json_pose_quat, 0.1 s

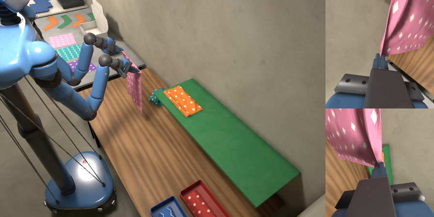R 557 -112 498, 81 0 -59, 59 0 81, 3. L 557 117 522, 82 0 -57, -57 0 -82, 2. Base. Camera 82 -1167 1348, 38 59 -72, 85 -52 2
{"right": {"position": [0.557, -0.112, 0.498], "rotation": [0.319, 0.629, 0.632, 0.320], "gripper": 0.003}, "left": {"position": [0.557, 0.117, 0.522], "rotation": [0.327, -0.628, 0.627, -0.325], "gripper": 0.002}, "base": [0.000, 0.000, 0.000]}

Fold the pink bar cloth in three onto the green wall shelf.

{"right": {"rotation": [0.319, 0.629, 0.632, 0.321], "gripper": 0.005}, "left": {"position": [0.556, 0.116, 0.522], "rotation": [0.327, -0.627, 0.628, -0.325], "gripper": 0.000}, "base": [0.000, -0.049, 0.002]}
